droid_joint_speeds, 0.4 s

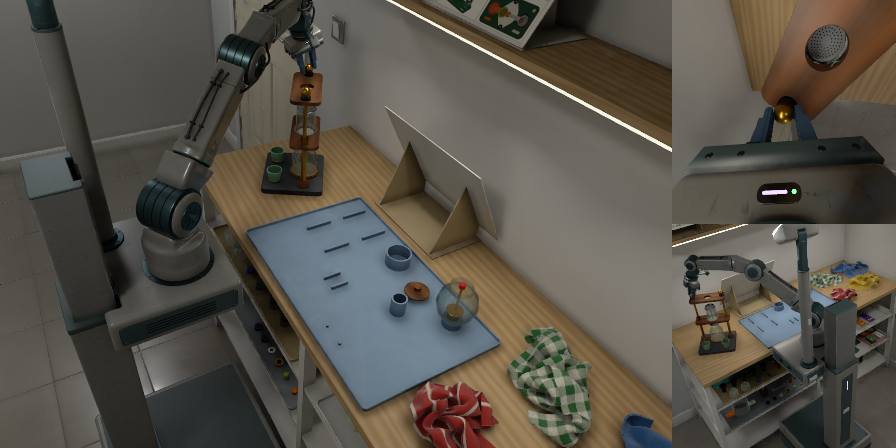R joints -33 47 14 45 -14 70 -50, 636 441 353, 29 17 -94, -95 -2 -30, 30. Torso joints 603. Base. Camera -141 -964 1024, 43 65 -63, 86 -51 7

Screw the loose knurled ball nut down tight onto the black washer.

[-0.13, 0.00, -0.33, -0.03, 0.27, 0.00, 1.85, 0.80, 0.000, 0.000, 0.000, 0.000]
